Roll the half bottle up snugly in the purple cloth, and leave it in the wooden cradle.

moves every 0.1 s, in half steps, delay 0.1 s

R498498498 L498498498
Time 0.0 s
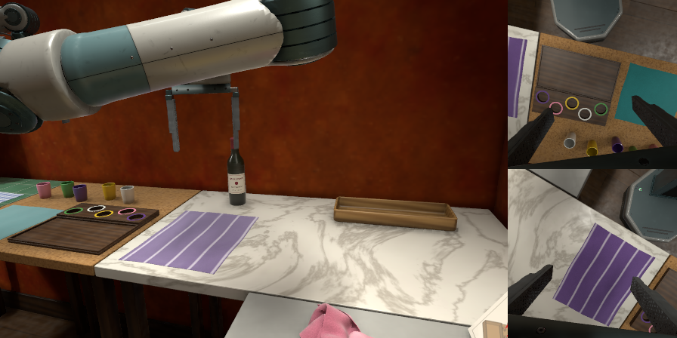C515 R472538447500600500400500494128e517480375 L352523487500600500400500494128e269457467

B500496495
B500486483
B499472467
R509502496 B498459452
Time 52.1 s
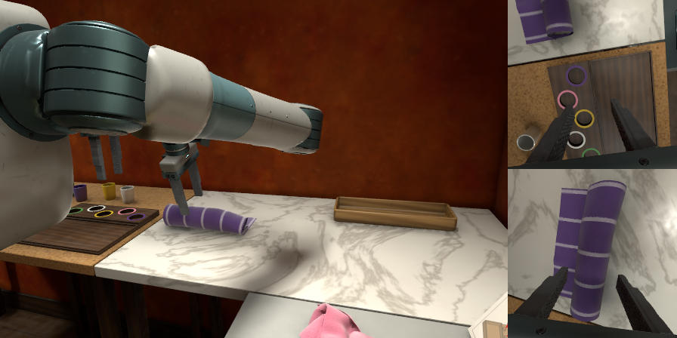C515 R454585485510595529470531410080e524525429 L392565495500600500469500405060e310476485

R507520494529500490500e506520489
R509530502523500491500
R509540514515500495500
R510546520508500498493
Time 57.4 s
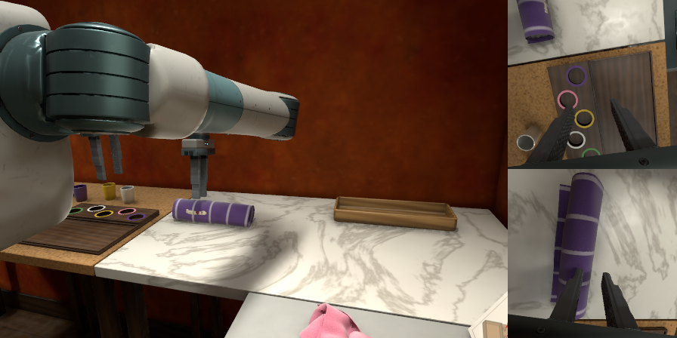C515 R457583495496599486469486406031e513518439 L392565495500600500469500405060e310476485

R488516472e523506483
R492522479
hold
hold
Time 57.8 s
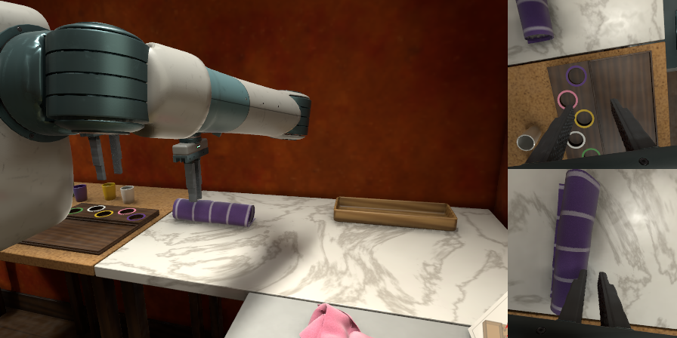C515 R455585491500600500469500405019e518518435 L392565495500600500469500405060e310476485

hold
hold
hold
hold
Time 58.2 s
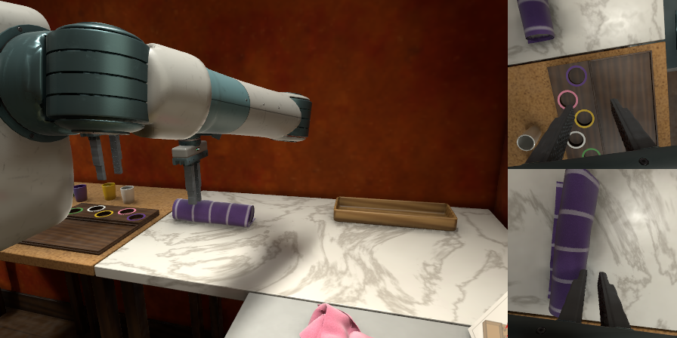C515 R454586491500600500469500405019e518519435 L392565495500600500469500405060e310476485

R503500505
R507502513500500500511
R507508517
R505516513
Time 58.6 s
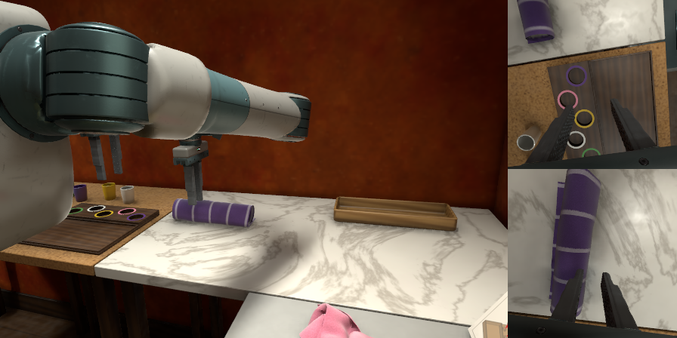C515 R455586492500600499469499405030e518519435 L392565495500600500469500405060e310476485

R504520507
R503520505
R508514519
R513508536
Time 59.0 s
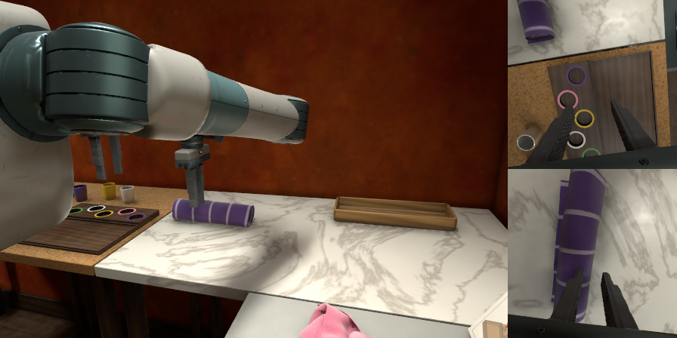C515 R455589494500600499469499405030e517520436 L392565495500600500469500405060e310476485

R519510555
R524510569
R528512576
R528512578
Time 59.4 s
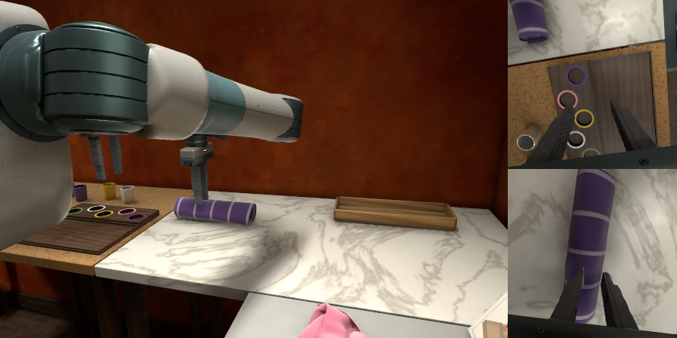C515 R458589502500600500469500405030e514520437 L392565494500600500469500405060e310476485

R528512578
R528508578
R528504580
R528508580
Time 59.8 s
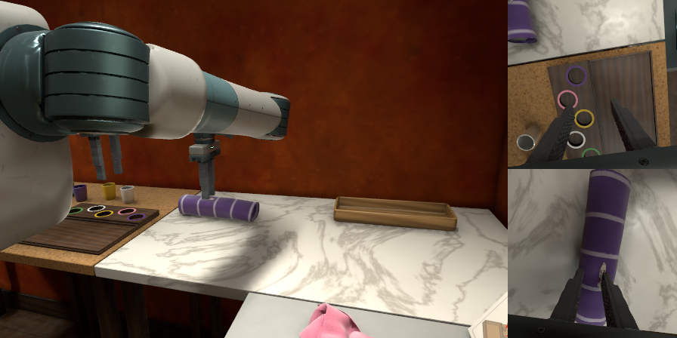C515 R462589514499600499469499405030e507519442 L392565494500600500469500405060e310476485

R528514578
R527516572
R522520559
R517522544
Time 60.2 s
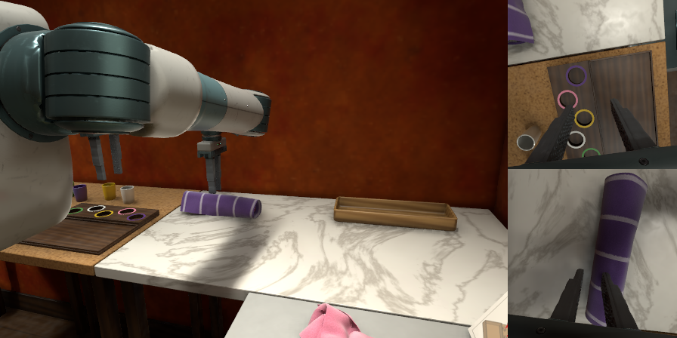C515 R466589526499600498469498405029e497517447 L392565495500600500469500405060e310476485

R511518524
R506510511
R504486501
R501466496504500499500
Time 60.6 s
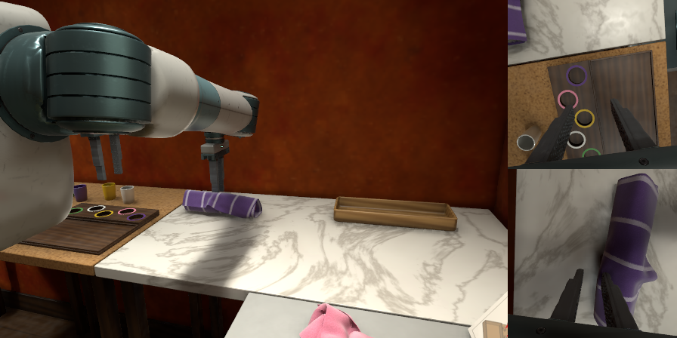C515 R467592531500600499469499405030e490517449 L392565495500600500469500405060e310476485

R498458478507500496500e544480485
R496460458513500495530
R492470440519500494500
R492480430523500493540
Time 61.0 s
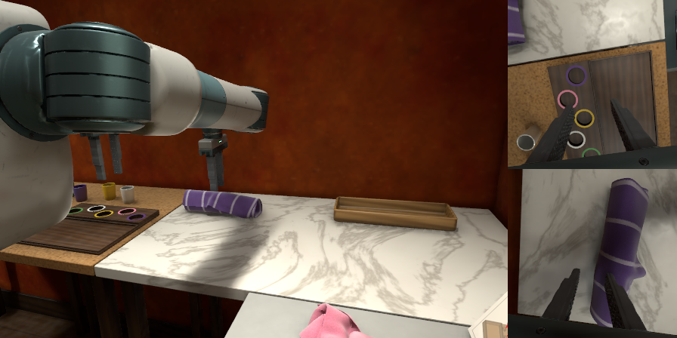C515 R467587528502600503469504405056e496515448 L392565495500600500469500405060e310476485

R489494437523500493525
R490508449523500493507
R491518465521500494500
R493520477518500496500
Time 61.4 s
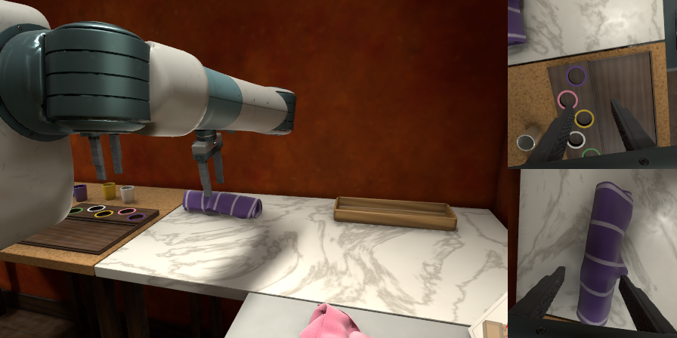C515 R466586519506599516469517406088e511516440 L392565494500600500469500405060e310476485

R495516487512500498500
hold
hold
R501500496
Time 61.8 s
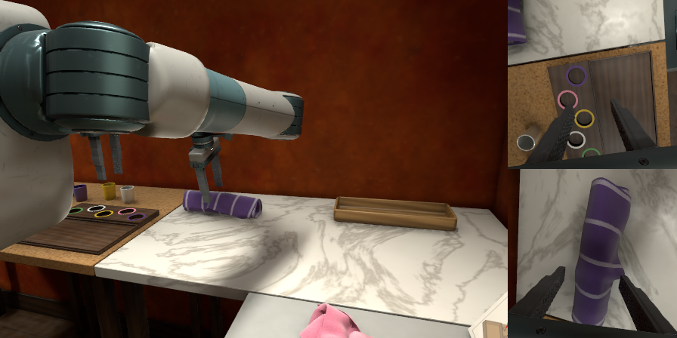C515 R465588518508597522470524408088e515518438 L392565495500600500469500405060e310476485

hold
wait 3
R501514496
R503530495500502500497
R505548497
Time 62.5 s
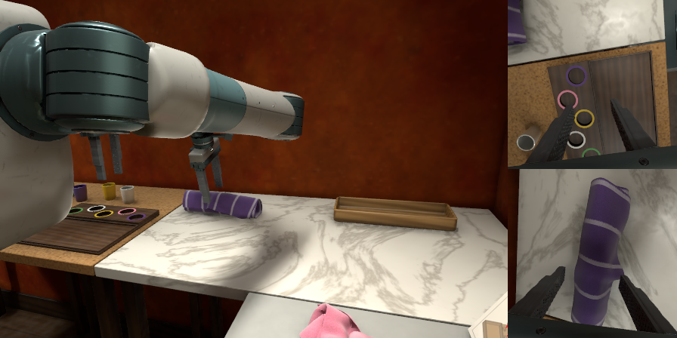C515 R465589517508597522470524408088e515519437 L392565495500600500469500405060e310476485

R506556499500502500491
R505554503
R503546505502500500490e488522502
R503532505
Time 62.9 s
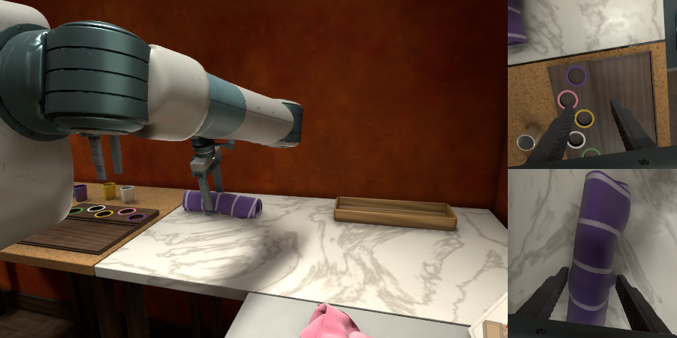C515 R466597518508597522469523408078e514523437 L392565495500600500469500405060e310476485

hold
hold
hold
hold
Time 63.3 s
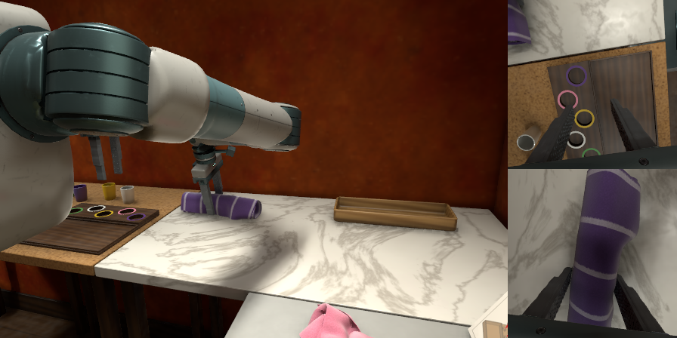C515 R466601518508597523469524408068e513524437 L392565495500600500469500405060e310476485

R500498498500500500460
R500498498500500500460
R500498498500500500460
R500498500500500500490
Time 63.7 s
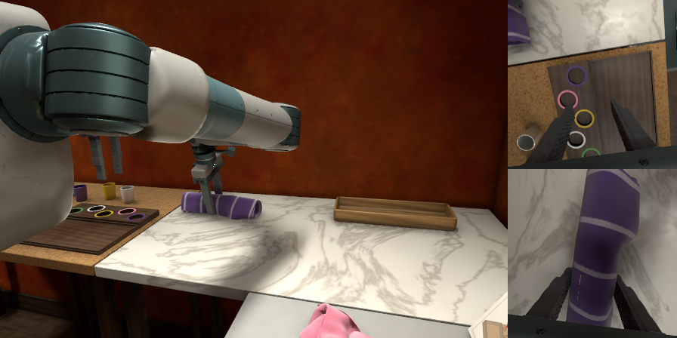C515 R466601518508597523469524408063e513524437 L392565495500600500469500405060e310476485

R500490498500500500490
R500476498500500500490
R500452498
R500424500
R500406498
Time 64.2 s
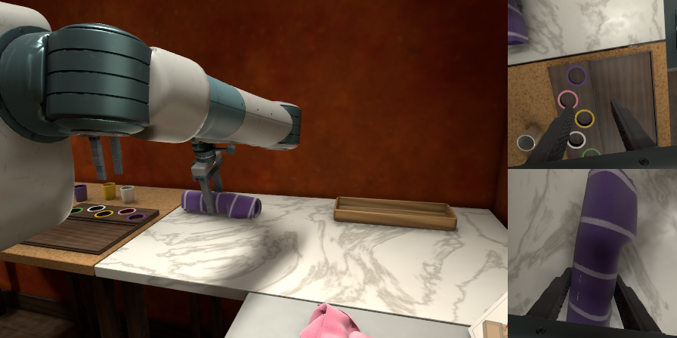C515 R466598519508597522469523408063e513524437 L392565495500600500469500405060e310477485

R499398496
R501408496
R502426498
R502450498
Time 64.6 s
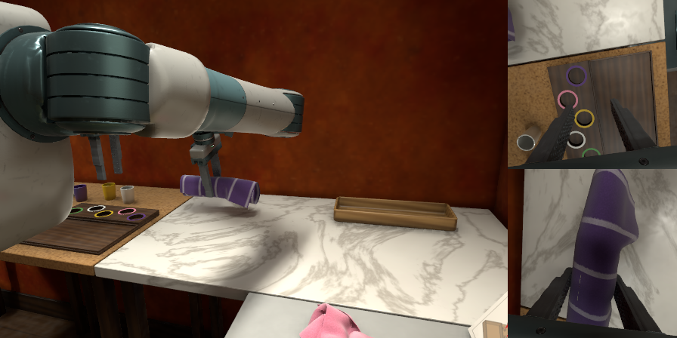C515 R466585519508597522469524408063e515517438 L392565495500600500469500405060e310476485

hold
R499482496
hold
hold
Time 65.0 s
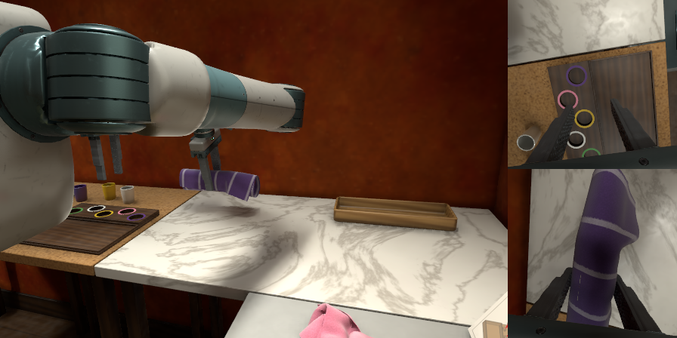C515 R466581519508597522469524408063e515514438 L392565495500600500469500405060e310476485

hold
hold
R521494494
R547494489e527496482
R584492481e554492463
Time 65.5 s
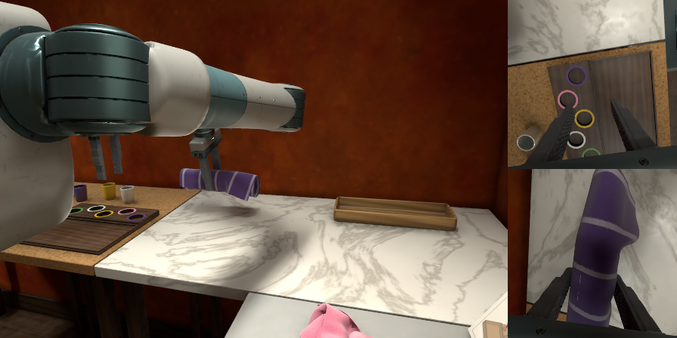C515 R467580518508597522469524408063e516514438 L392565495500600500469500405060e310476485

R613492475e569490449
R637490470e579494437
R647492468e580498431
R651492468e577498427
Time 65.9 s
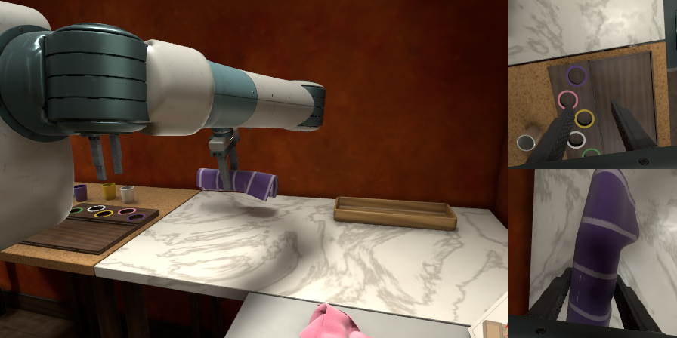C515 R484580515508597522469524408063e525513431 L392565495500600500469500405060e310476485

R653492467e571496428
R653490467e567494427
R654490467e560492433
R653490467502498500500e554492436
